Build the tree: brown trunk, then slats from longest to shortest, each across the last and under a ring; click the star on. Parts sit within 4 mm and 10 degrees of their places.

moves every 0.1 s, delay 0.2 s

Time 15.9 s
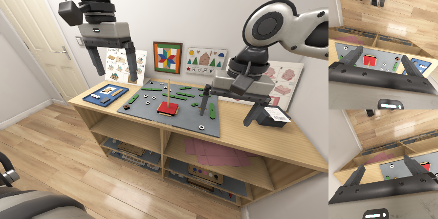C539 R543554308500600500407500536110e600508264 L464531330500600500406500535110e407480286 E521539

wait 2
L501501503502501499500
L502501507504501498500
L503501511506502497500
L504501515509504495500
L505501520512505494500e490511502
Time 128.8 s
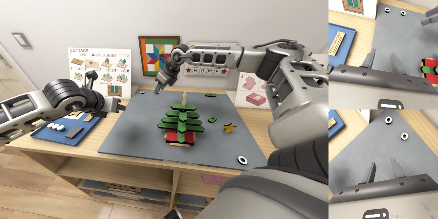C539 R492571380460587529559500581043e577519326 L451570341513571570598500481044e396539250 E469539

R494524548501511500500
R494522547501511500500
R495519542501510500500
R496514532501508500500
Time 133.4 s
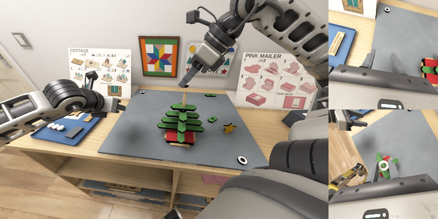C539 R515537330454586520539499592027e603522306 L451570341513571570598500481044e396540250 E469539

R500512499
R500506500
hold
hold
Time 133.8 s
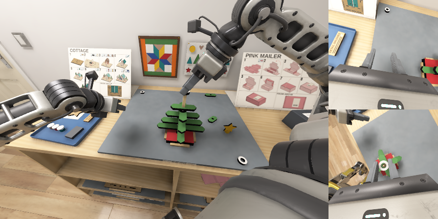C539 R516541327453586519538500592027e605524304 L451570341513571570598500481044e396540250 E469539

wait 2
R500502500
R501505500
R501507500
R500505500
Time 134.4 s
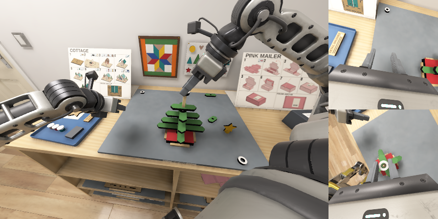C539 R516542327454586519538500592027e606524303 L451570341513571570598500481044e396540250 E469539

hold
hold
hold
R500514500
R500527500
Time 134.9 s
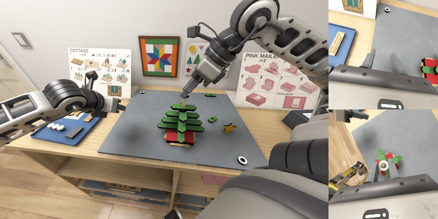C539 R516544327453586519538500592027e606525303 L451570341513571570598500481044e396540250 E469539

R500527500
R500519500
R500510500
hold
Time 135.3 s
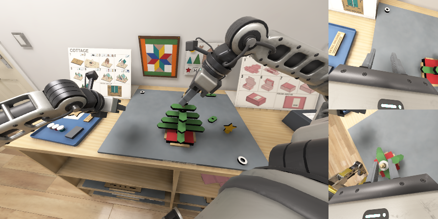C539 R516552327453586519538500592027e608527300 L451570341513571570598500481044e396540250 E469539

hold
hold
R500500500500500500517 L500489500
L500478500
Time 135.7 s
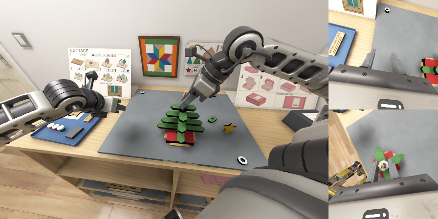C539 R516555327453586519538500592027e608528300 L451570341513571570598500481044e396540250 E469539

L501476500
R502498499 L500480500
R510492498500504500500 L500489500
R519485496500508500500 L500496500
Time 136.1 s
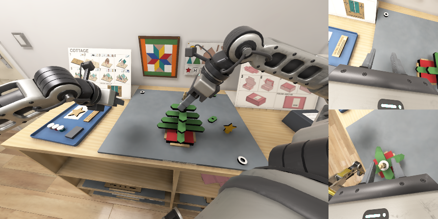C539 R516555327454586519538500592044e608528300 L451562341513571570598500481044e396536251 E469539

R526483498500513500500e508511487 Le501500500
R527486503500516500500e506512487
R520497514500518499500e503507494
R512508525500518499500
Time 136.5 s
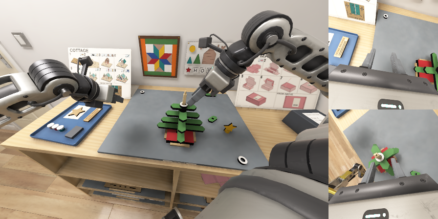C539 R525548326457586526551500586044e611530295 L451560341513571570598500481044e396534251 E469539

R506512531500518500500
R504510533500518500500
R504508534500518500500
R504508534500518500500
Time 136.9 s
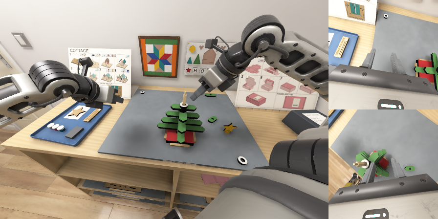C539 R530552337466587536573500569044e612532294 L451560341513571570598500481044e396534251 E469539

R504511534500518500500
R503512533500518500500
R502512532501518500500
R502511530501516500500
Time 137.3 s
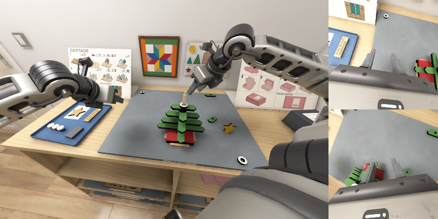C539 R531556352477587544589500546044e609528300 L451560341513571570598500481044e396534251 E469539

R502509524500512500500
R501506517500509500500
R501502508500505500500
hold
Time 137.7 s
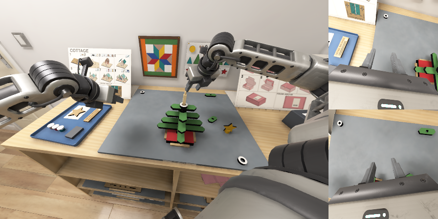C539 R532561364487587548597500526044e604525306 L451560341513571570598500481044e396534251 E469539

hold
R500500500
B500500501
B500500509
B500500524
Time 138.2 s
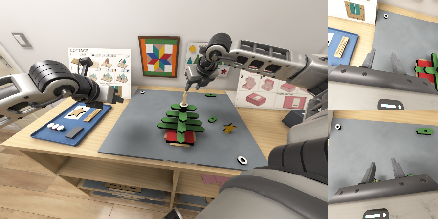C539 R532561365488587548597500523044e603525307 L451560341513571570598500481044e396534251 E469539

R499500500 L499500500 B500500541
R498500500 L498500500500499500500 B500500555
R498500500 B500500563
L499500499 B500500565
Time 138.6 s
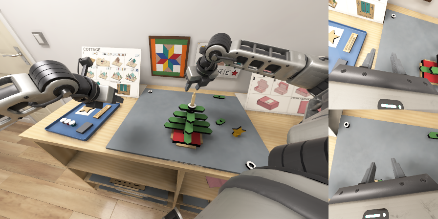C539 R532561365488587548597500524044e605525305 L451560341513571570598500481044e396534253 E469539

B500500562
B500500554
L501500500 B500500542
R501500500 B500500526
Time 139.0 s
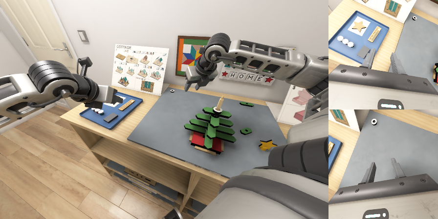C539 R532561365488587548597500523044e604525305 L451560341513571570598500482044e396534253 E469539

L502500501
R502500500
hold
hold
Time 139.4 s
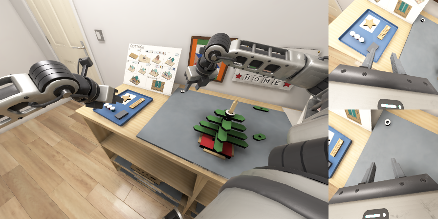C539 R532561365488587548597500523044e602525307 L451560341513571570598500482044e396534251 E469539

hold
hold
R508503501500505500500
R516506503500510500500
R523508504500514500500
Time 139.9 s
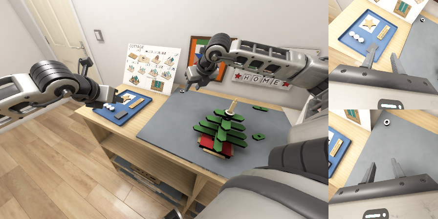C539 R532561365488587548597500524044e603525307 L451560341513571570598500482044e396534251 E469539

R528509504500517500500
R530510504500518500500
R530510505500518500500
R530510505500519499500
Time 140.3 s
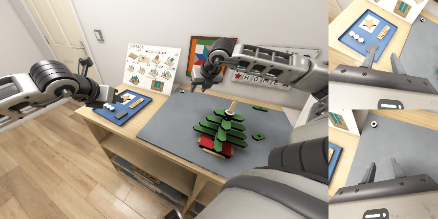C539 R542564367498587550600500504044e605527304 L451560341513571570598500482044e396534251 E469539

R529509505500519499500
R529509504500519500500
R530510504500518500500
R529510505500518500500
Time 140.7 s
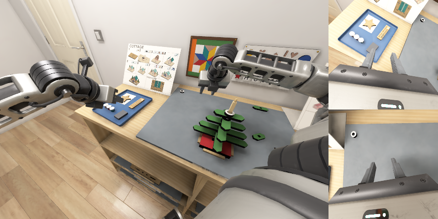C539 R555568369512587548597500476044e607529302 L451560341513571570598500482044e396534251 E469539

R529511505500518500500
R529511505500518499500
R528510505500519499500
R528510505500519500500
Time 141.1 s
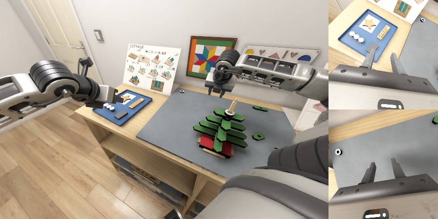C539 R568573371525587543587500450044e608530300 L451560341513571570598500482044e396534251 E469539

R528510505501518500500
R529510505501518499500
R528510505500518499500
R528510504500518500500
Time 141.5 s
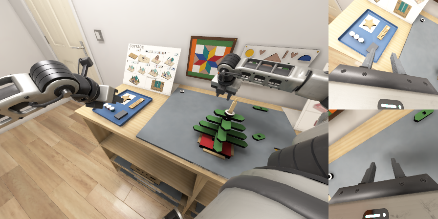C539 R580577373536587535569500428044e608530300 L451560341513571570598500482044e396534251 E469539

R528509502500518500500
R529507501500518500500
R529507501500518500500
R529506500500519500500
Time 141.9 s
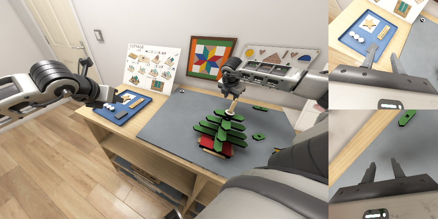C539 R593582375545586523546500411044e607530301 L451560341513571570598500482044e396534251 E469539

R530505498500519500500
R530503497500518500500
R530502496500518500500
R530502495500518500500
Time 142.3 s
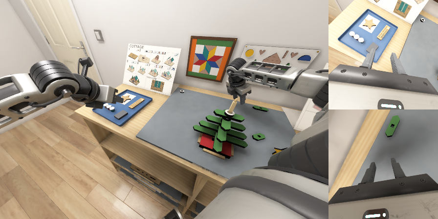C539 R606584375549587509519500402044e606530303 L451560341513571570598500482044e396534251 E469539

R531502494500518500500
R532501493500518500500
R531501493500518500500
R529502493500517500500
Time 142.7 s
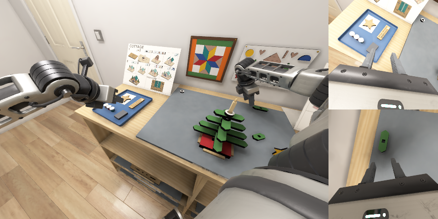C539 R620585372550587495492500400044e605530304 L451560341513571570598500482044e396534251 E469539

R527503494500516499500e492496510 Le499500500
R522502495500513499500
R515501497500509500500
R508501498500505500500
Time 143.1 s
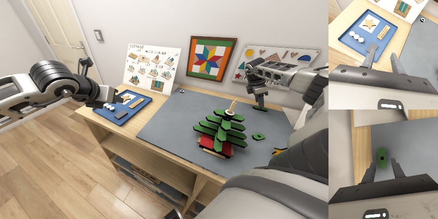C539 R633587369547587482466499406044e602529308 L451561341513571570598500482044e396535251 E469539

hold
hold
hold
R500509500
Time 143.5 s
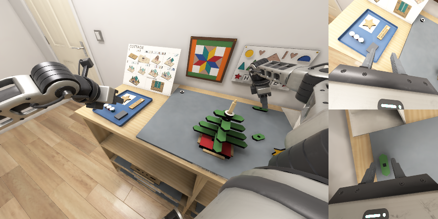C539 R637587368545587478457500410044e600529310 L451561341513571570598500482044e396535251 E469539

R501517500
R501516500
R500510500
R500505500
